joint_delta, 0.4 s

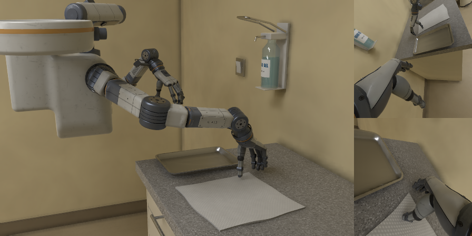R joints 56 67 -64 73 97 -50 -33, 503 -373 25, -2 -4 -100, 87 49 -4, 80, tips 15 -1 124, 21 94 125, 4 94 125, -12 95 122, -27 92 108. L joints 41 43 -18 128 77 -97 -1, 370 119 171, 1 0 -100, -52 85 -1, 96, tips 15 12 123, 21 -106 124, 4 -106 125, -13 -107 122, -28 -104 102. Torso joints 636. Camera -112 -1451 532, 31 92 -26, 95 -32 -1

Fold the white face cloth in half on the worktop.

R496495499498500500493499t500501500i500500500m501500500r500500500l500503499
